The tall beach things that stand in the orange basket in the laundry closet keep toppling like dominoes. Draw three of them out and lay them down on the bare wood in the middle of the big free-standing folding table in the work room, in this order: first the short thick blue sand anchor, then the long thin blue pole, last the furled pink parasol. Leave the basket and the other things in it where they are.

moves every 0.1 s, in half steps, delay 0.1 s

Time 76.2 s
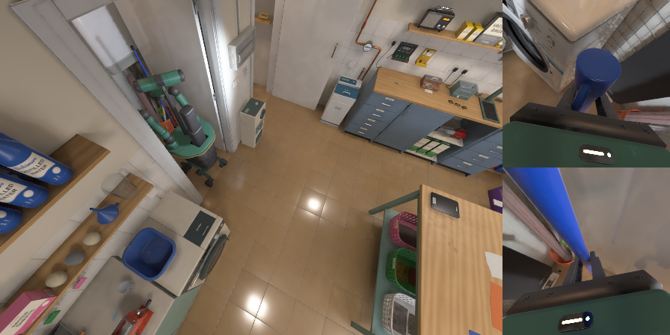C561 R235848687485573567598503518019e319776624 L163874588435576505482478596041e263780547

B428503499
B426503499
B425503499
B425503499
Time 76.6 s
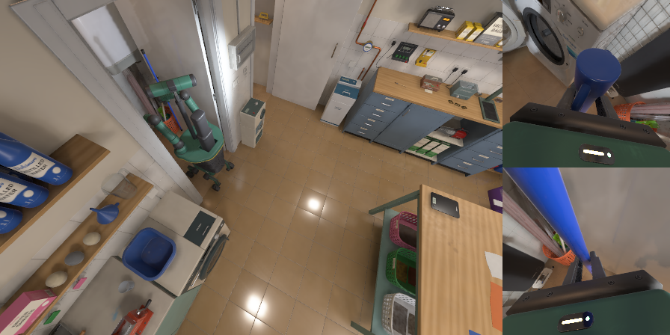C561 R263848672486573567598503518019e346776608 L190874572435576505482478596041e290780531

B425503499
B426503499
B426503499
B427502499
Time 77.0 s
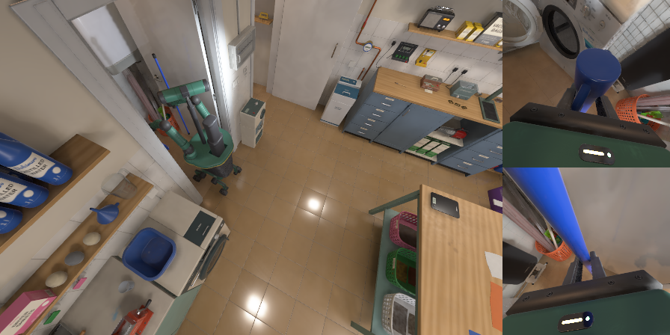C561 R292848655486573567598503518019e375776591 L219874556435576506483478596041e319780515

B427502500
B429503500
B431503499
B433502499
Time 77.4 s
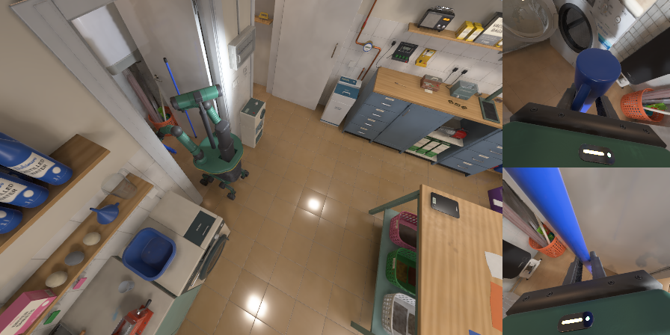C561 R319848639486573567598503517019e402776575 L246873540435576506483478596041e346780498

B434502499
B437502499
B440503499
B443502499
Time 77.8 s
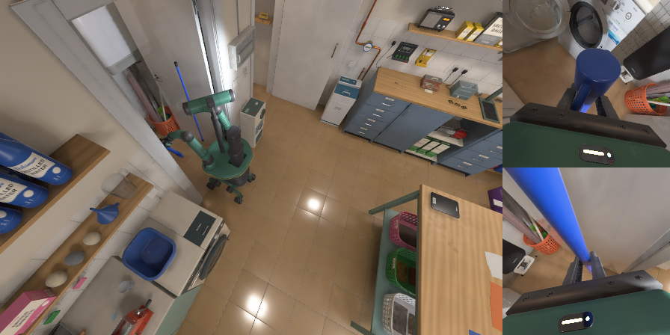C561 R345848624486573567598503517019e427776560 L271873525435576506483478596041e371781484

B445502499
B449502500
B452502500
B456502500
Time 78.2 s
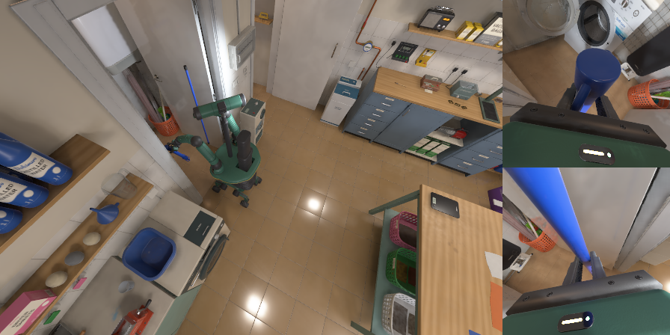C561 R368848611486573567598503517019e452776545 L294873512435576506483478596041e396780469

B460502499
B465501499
B469501500
B472501500
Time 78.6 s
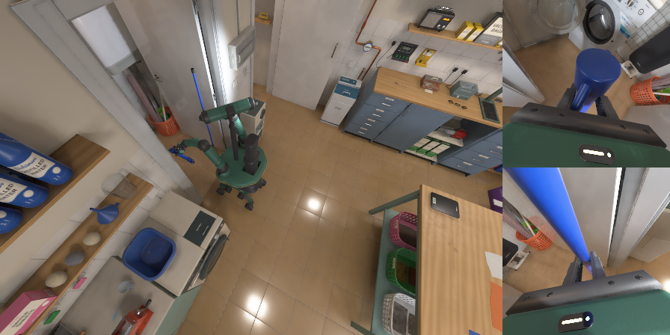C561 R381848603486573567599503517019e463776538 L307873504435576506484478596041e407781462

B477501500
B482500500
B486500500
B490500499
